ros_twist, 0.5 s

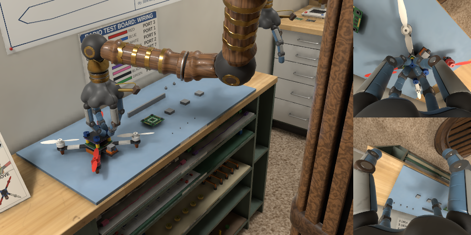R 602 -354 1061, 0 0 -100, 0 100 0, 195, tips 0 -110 179, 109 0 179, 0 109 179, -109 0 179. L 587 347 954, 1 -1 -100, -99 -14 -1, 14, tips 0 18 179, 17 0 178, 1 -16 179, -17 0 179. Base. Camera -449 736 1598, 73 -47 -49, -55 -83 -3

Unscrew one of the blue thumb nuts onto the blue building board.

right_twist: {linear: {x: 0.000, y: 0.000, z: 0.000}, angular: {x: 0.00, y: 0.00, z: 0.00}}
right_gripper: {position: 0.195}
right_thumb: {thumb_x: 0.000, thumb_y: 0.000, thumb_z: 0.000}
right_index: {index_x: 0.000, index_y: 0.000, index_z: 0.000}
right_middle: {middle_x: 0.000, middle_y: 0.000, middle_z: 0.000}
right_ring: {ring_x: 0.000, ring_y: 0.000, ring_z: 0.000}
left_twist: {linear: {x: -0.001, y: 0.003, z: 0.000}, angular: {x: -0.01, y: 0.01, z: 2.06}}
left_gripper: {position: 0.000}
left_thumb: {thumb_x: 0.000, thumb_y: 0.000, thumb_z: 0.000}
left_index: {index_x: -0.002, index_y: -0.002, index_z: 0.000}
left_middle: {middle_x: -0.002, middle_y: 0.001, middle_z: 0.001}
left_ring: {ring_x: 0.000, ring_y: 0.000, ring_z: 0.000}
cmd_vel: {linear: {x: 0.000, y: 0.000}, angular: {z: 0.000}}
